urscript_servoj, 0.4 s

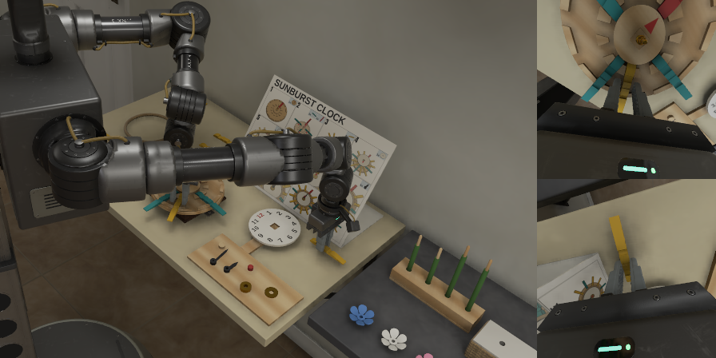R joints 89 12 -126 55 -58 18 29, 648 -230 27, 1 -1 -100, -94 -34 0, 13. L joints 90 -1 -113 117 -69 -10 76, 357 28 55, 0 0 -100, 77 -63 0, 21. Torso joints 754. Base. Camera -76 -1122 1138, 40 66 -63, 89 -44 10
servoj([1.5519, 0.2121, -2.2020, 0.9611, -1.0170, 0.3212, 0.4991]) # right
rq_move(225) # right
servoj([1.5737, -0.0164, -1.9789, 2.0362, -1.1961, -0.1783, 1.3329]) # left
rq_move(206) # left
set_torso([0.754])
set_base([0.000, 0.000, 0.0000])

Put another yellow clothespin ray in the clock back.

servoj([1.6534, 0.2539, -2.1061, 1.2352, -1.0879, 0.2311, 0.5915]) # right
rq_move(238) # right
servoj([1.6812, 0.0662, -1.9003, 2.1579, -1.2340, -0.0861, 1.4353]) # left
set_base([0.000, 0.000, -0.0001])
